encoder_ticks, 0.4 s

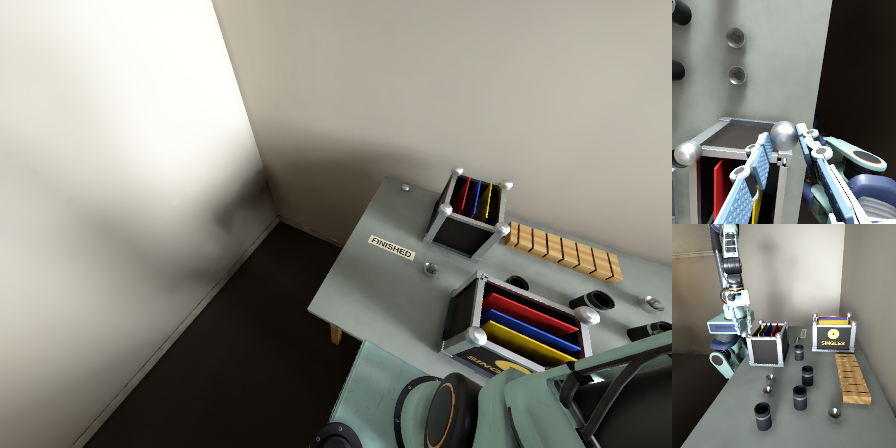R joints 3 10 -60 121 11 54 -1, 227 -317 239, 1 -1 -100, -93 -37 0, 35. Torso joints 389. Base. Head 28 52. Camera -14 171 698, 54 29 -79, 47 -88 0
2078,2166,1361,3424,2178,2660,2038,35,389,0,0,2048,2367,2640

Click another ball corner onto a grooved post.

2078,2166,1361,3424,2178,2660,2038,0,389,0,32,2048,2366,2640
